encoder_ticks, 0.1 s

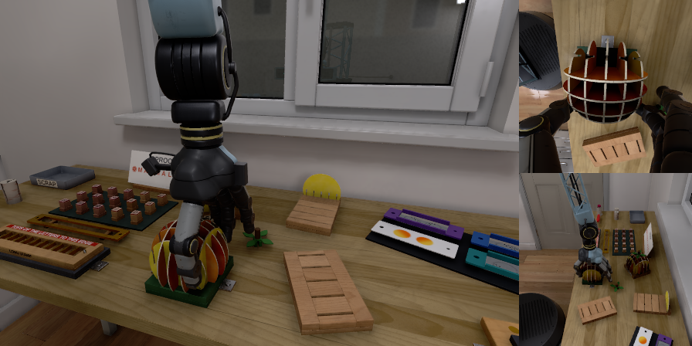R joints 34 44 4 125 -21 12 13, 492 -262 66, -1 -2 -100, 91 -40 -1, 92, tips 0 -61 176, 30 95 176, 0 55 178, -30 95 176. Torso joints 596. Camera 87 -297 344, 93 -10 -34, -11 -99 0
2437,2547,2096,3473,1809,2184,2199,92,0,-61,176,30,95,176,0,55,178,-30,95,176,596

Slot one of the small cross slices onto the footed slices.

2437,2547,2096,3473,1809,2184,2199,79,0,-61,177,30,95,176,0,54,178,-30,95,176,596
